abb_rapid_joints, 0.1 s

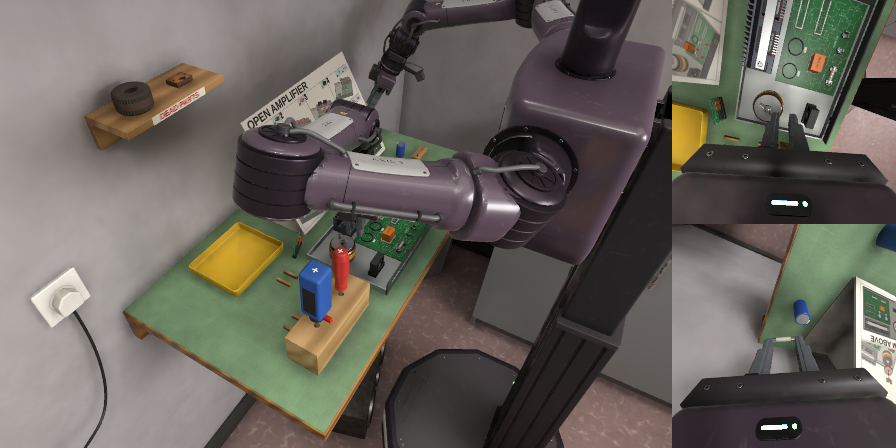R joints 96 65 -111 79 -52 9 81, 594 -419 86, 36 16 -92, -42 91 -1, 31. L joints 108 39 -116 126 -62 3 -85, 368 93 104, 2 -14 -99, -99 -16 1, 13. Torso joints 771. Base. Camera 33 731 804, 37 -62 -69, -86 -51 -1
T_ROB_R: MoveAbsJ [96.3,65.5,-111.1,78.7,-52.3,9.3,81.3], vmax, fine, tool0;
T_ROB_R: g_MoveTo 31.1;
T_ROB_L: MoveAbsJ [108.5,38.8,-115.7,126.3,-62.1,3.1,-85.5], vmax, fine, tool0;
T_ROB_L: g_MoveTo 12.8;
Set_torso [771.0];
Set_base [0.0,0.0,0.0];

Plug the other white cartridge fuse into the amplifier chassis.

T_ROB_R: MoveAbsJ [100.4,69.5,-114.5,88.2,-56.6,12.3,67.0], vmax, fine, tool0;
T_ROB_R: g_MoveTo 27.4;
T_ROB_L: MoveAbsJ [111.7,34.9,-116.6,115.2,-68.0,10.3,-86.5], vmax, fine, tool0;
T_ROB_L: g_MoveTo 29.8;
Set_base [0.0,-0.1,0.0];
